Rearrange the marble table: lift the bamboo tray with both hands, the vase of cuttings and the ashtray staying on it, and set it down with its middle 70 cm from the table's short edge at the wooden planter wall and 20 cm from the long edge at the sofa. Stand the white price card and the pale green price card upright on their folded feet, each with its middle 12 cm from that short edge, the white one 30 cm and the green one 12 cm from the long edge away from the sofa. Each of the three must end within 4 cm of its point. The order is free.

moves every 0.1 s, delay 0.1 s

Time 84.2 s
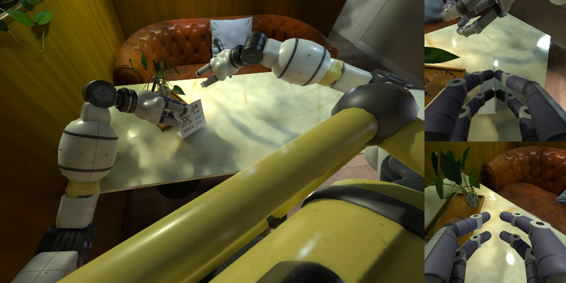C555 R489630451440564548562500579023t529476735i529524734m471524734r471476734e648593370 L467635383568562539564477427000t529509736i529485736m471487736r471511736e390649255

L447496482501470498500
L445499485501469498500
L442502489500468499500e503525464
L441503493500468500500i500517493e508520472
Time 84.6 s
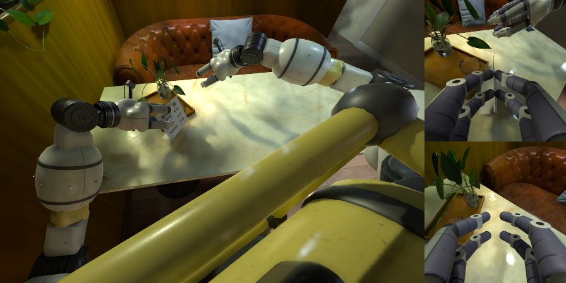C555 R489630451440564547562500579023t529476735i529524734m471524734r471476734e649593370 L443632377545560566589476462000t529509736i529484736m471487736r471511736e386662235

L440504497500467501500e509515481
L441505500499467502500e510511489
L440504502499467502500e513507497
L441502502499467501500e516504504
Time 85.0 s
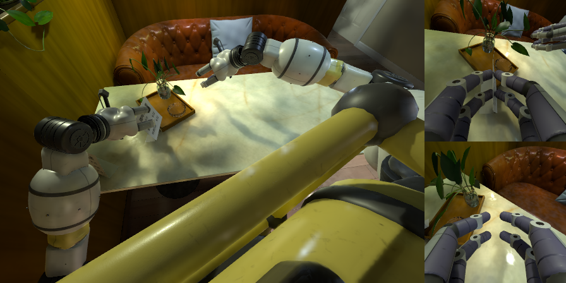C555 R489630451440564548562500579023t529476735i529524734m471524734r471476734e649593370 L417633376511560579597475505000t529509736i529484736m471487736r471511736e390667229

L441501502499466501500e517501510
L441500502499465501500e518497516
L440500502498464501500e517493521
L443501501498466501500e516490525
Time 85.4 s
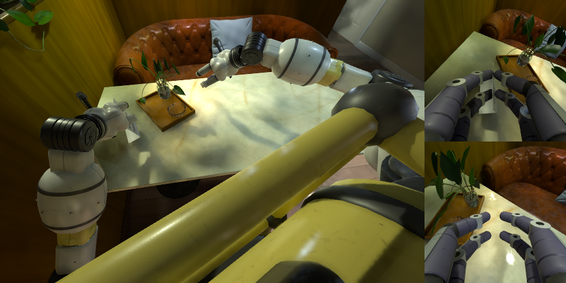C555 R489630451440564548562500578023t529476735i529524734m471524734r471476734e648593370 L391633377476561576584474548000t529508736i529484737m471488735r471512736e396667234

L447504501498467501500e513489525
L454508501499471501500e511490522
L466516501499478501500e508495512
L477524500499485501500e507501501
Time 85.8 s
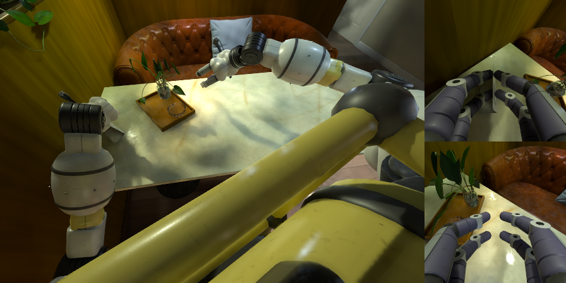C555 R489630451440564548562500578023t529476735i529524734m471524734r471476734e648593370 L369635376448562558557475578000t529508736i529484737m471488735r471512736e400663242

L489527500e505506493
L496523500500497502500e503508490
L500515500
hold
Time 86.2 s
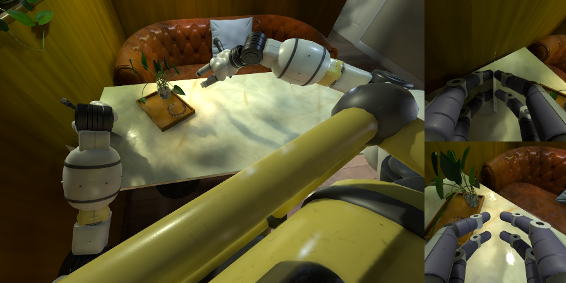C555 R489630451440564548562500578023t529476735i529524734m471524734r471476734e648593370 L364644376442562552549476584000t529508736i529484737m471488735r471512736e402665240

L501501500
hold
hold
hold
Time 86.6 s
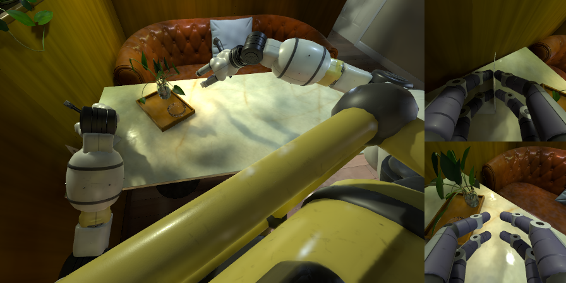C555 R489630451440564548562500578023t529476735i529524734m471524734r471476734e648593370 L365645376442562553550476583000t529508736i529484737m471488735r471512736e402665239

hold
Lt501491496i500515494m500512495r500488495
Lt501501497i500506496m500502497r500498497
Lt501512499i500495498m500491499r500509499
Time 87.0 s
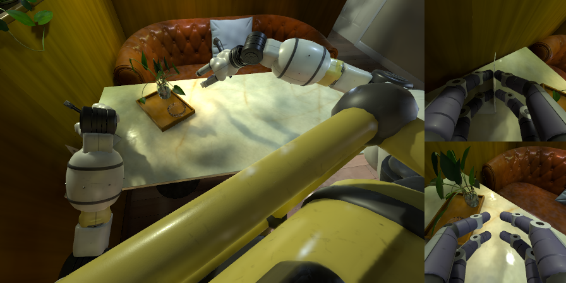C555 R489630451440564548562500578023t529476735i529524734m471524734r471476735e648593370 L365645376442562552550476583000t529508736i529484737m471488735r471512736e402665239

Lt500515499i500491498m500488499r500513499
Lt500513500i500489500m500488501r500513500
Lt500506500i500494500r500506500
Lm500498500
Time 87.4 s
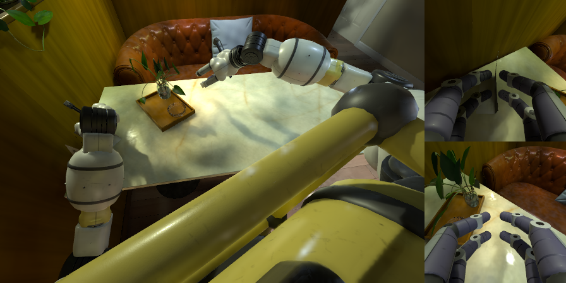C555 R489630451440564548562500578023t529476735i529524734m471524734r471476734e648593370 L365645376442562552550476583023t529524734i529476734m471476734r471524734e402665239

hold
hold
hold
hold
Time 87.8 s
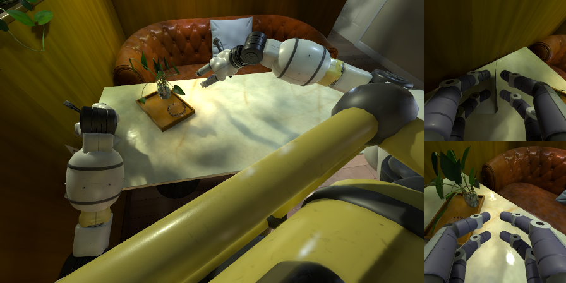C555 R489630451440564548562500578023t529476735i529524734m471524734r471476734e648593370 L365645376442562552550476583025t529525735i529475734m471475734r471525734e402665240

R490504506494499499500e486499509 L504486493
R479510513487497499500 L508471486
R465516520479495499500 L512456481500501500500e499490513
R459520523476494498500 L513454481499503501500e508491516
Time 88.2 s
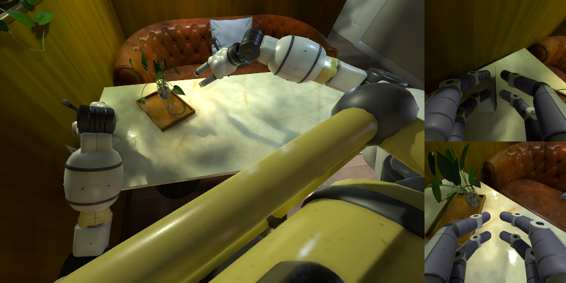C555 R483633454439570538560509580023t529476735i529524734m471524734r471476734e637594376 L367638372442562553550476583025t529525735i529475734m471475734r471525734e402664241

R458518521475495497500 L514456487498510507500e508496510
R464516515476496494500 L513467494496517513500e493499498
R471513509477498491500 L511474500496522519500e471500487
R475511506479499489500 L510478504496524521500e458499481
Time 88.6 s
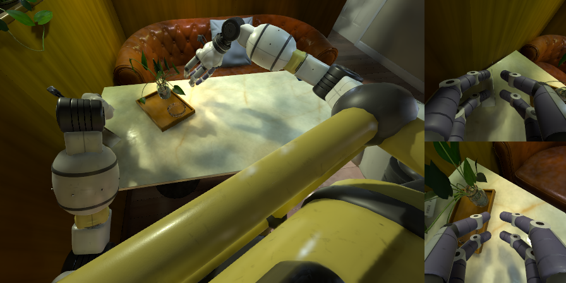C555 R469640459440580508554533578023t529476735i529524734m471524734r471476734e613596384 L372622368444558559563483576025t530525735i529475734m471475734r471525734e402663243

R480513502481500487500 L513483508497524523500e455499477
R483513500483501486500 L515486511499522524500e456498475
R485513499486501487500 L520491514500519526500
R486514498488501488500 L527500520502512530500
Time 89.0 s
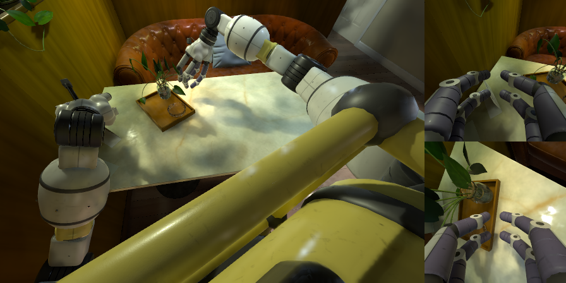C555 R461645459452586481557547567023t529476735i529524734m471524734r471476734e581589390 L378614372448543573584511553025t530525735i529475734m471475734r471525734e386662235

R488516496492501490500 L535509526501505532500e490498495
R490518494495501492500 L540517528494501534500e502491516
R493516495 L537519527485499533500e508483532
R496510498501501497500 L534520526476499531500e510476541
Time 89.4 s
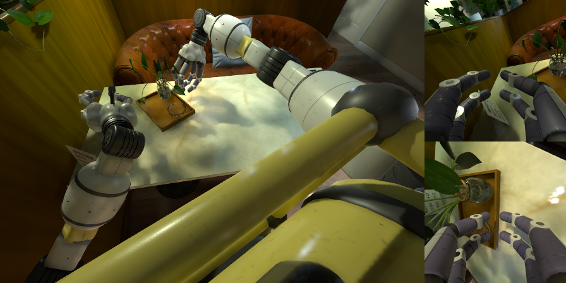C555 R456652456463586466563550559023t529476735i529524734m471524734r471476734e556583389 L392616383438519576570556544025t530525735i529475734m471475734r471525734e383658240

L527517522470501526500e510471542
L524516519465504522500e509469541
L521516517463506518500e509470538
R500501500500500500500 L519517516462509515500e507470534
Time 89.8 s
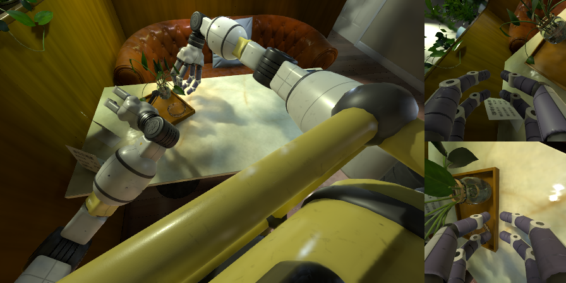C555 R455653456464587467565548559023t529476735i529524734m471524734r471476734e556584389 L402624391430523567541591511025t530525735i529475734m471475734r471525734e386646256

R500500500 L517517516462512514500e503470529
L513516513464516512500e496472522
L510515511466519512500e488474515
L508514510468523513500e480475510
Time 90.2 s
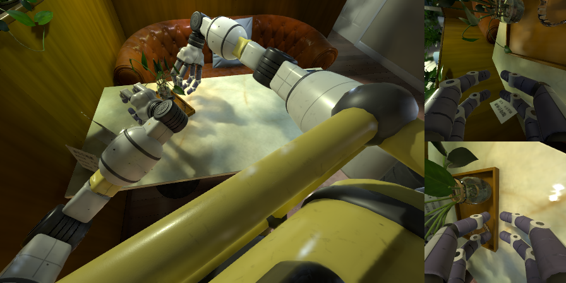C555 R455653456464587467565549559023t529476735i529524734m471524734r471476734e556583389 L409632397434542562516589457025t530525735i529475734m471475734r471525734e385633267

L505512509470526513500e475475506
L503510508471528515500e471473504
L502509507473529516500e470472502
L501510507475529517500e471471501
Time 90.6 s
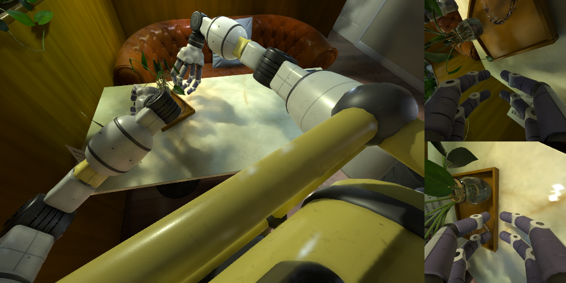C555 R455653456464587467565549559023t529476735i529524734m471524734r471476734e556584389 L412637401444554563476562425025t530525735i529475734m471475734r471525734e375622269

L500511509478528517500e474472501
L498513510481525515500
L497516511484522512500
L495518511489515508500
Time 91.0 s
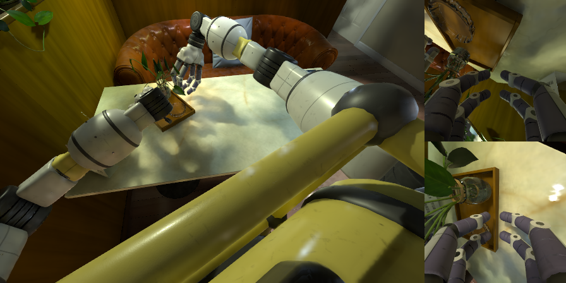C555 R455653455464587467565549559023t529476735i529524734m471524734r471476734e556584389 L412643404453561564436527428025t530525735i529475734m471475734r471525734e367612270

L494517509494509504500
L497510505
L499503502500502499500
hold
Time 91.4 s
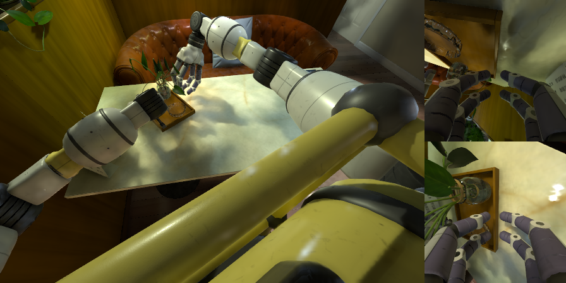C555 R455653455464587467565549559023t529476735i529524734m471524734r471476734e556584388 L410648407456563564427517433025t530525735i529475734m471475734r471525734e366611270

hold
hold
hold
R501500500
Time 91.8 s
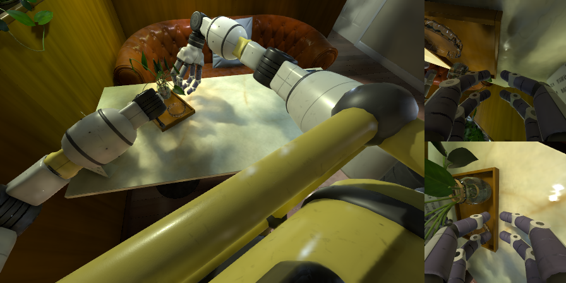C555 R455653456464587467565549559023t529476735i529524734m471524734r471476734e556584389 L411648407457563564427517434025t530525735i529475734m471475734r471525734e365611269

hold
hold
hold
R497510497503500497500 L496509505
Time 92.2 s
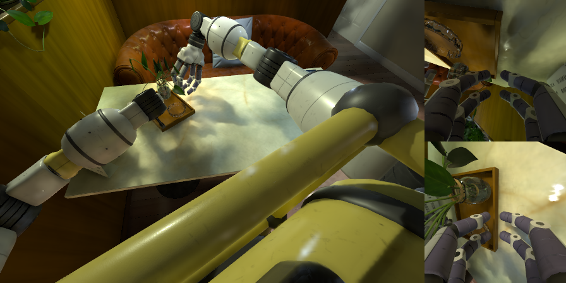C555 R455653456464587467565549559023t529476735i529524734m471524734r471476734e556584389 L411648407457563564427517434025t530525735i529475734m471475734r471525734e365611269

R494519494505500494500 L493519510
R490526491507500493500 L491526512
R489524490507500493500 L491526512
R491519491505501495500 L494521510
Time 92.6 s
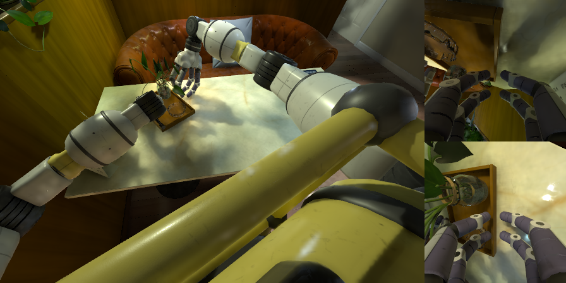C555 R453661453471592474568539562023t529476735i529524734m471524734r471476734e557588388 L408656411457564564427517434025t530525735i529475734m471475734r471525734e367614269

R493513494 L496515507e500502499
R498508497500500499500 L497507504
R500503499 L499502501
Ri500501501
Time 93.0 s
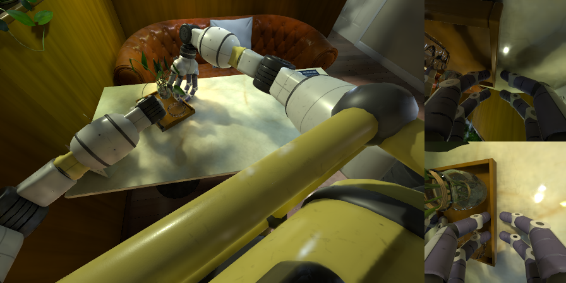C555 R451666451475594477570534563022t529476735i529523734m471523734r471476735e555589387 L406661414457563564427517434025t530525735i529475734m471475734r471525734e367614269

Rt501505500i500497501m500497501r500505500 Lt500495500i500504500m500504500r500496500
Rm500496501
Rt501500500i500496500m500496500r500501500 Lt500495500i500504500m500504500r500496500
Rt500498500i500495500m500494500r500499500 Lt500495500i500504500m500504500r500496500
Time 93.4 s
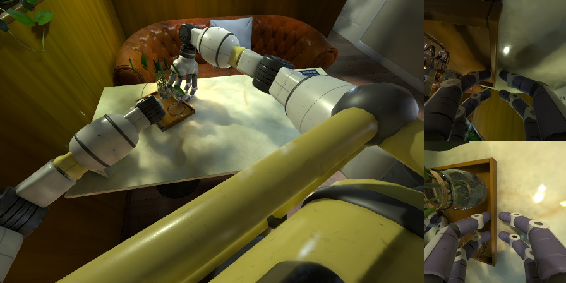C555 R451666451475594477570534563016t530479735i529521735m471520735r471478735e556589387 L406661414457563564427517434017t530521735i529478734m471478734r471521734e367614269

Ri500495500m500495500 Lt500495500i500504500m500504500r500496500
Ri500496500m500495500 Lt500495500i500504500m500504500r500496500
Ri500495500m500494500 Lt500495500i500499500m500504500r500496500
Ri500495500m500495500 Lt500495500m500504500r500496500
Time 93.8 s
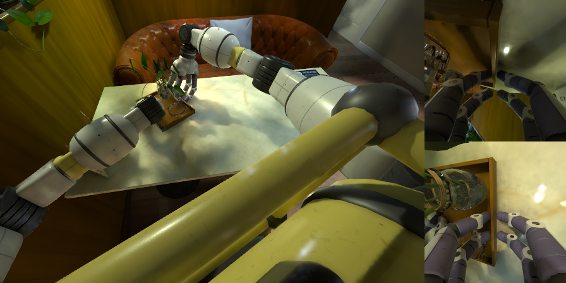C555 R451666451475594477570534563013t530476735i529515734m471514735r471476735e555589387 L406661414457563564427517434008t530514735i529481735m471483734r471517734e367614269

Ri500495500m500495500 Lt500500499m500504500r500496500
Rt500505498i500496498m500495497r500507497 Lt500501500m500504500r500495500
Rt500513495i500485493m500483492r500519493 Lm500504500r500495500
Rt500521491i500474486m500473485r500530487 Lt500496499i500506498m500504498r500496498
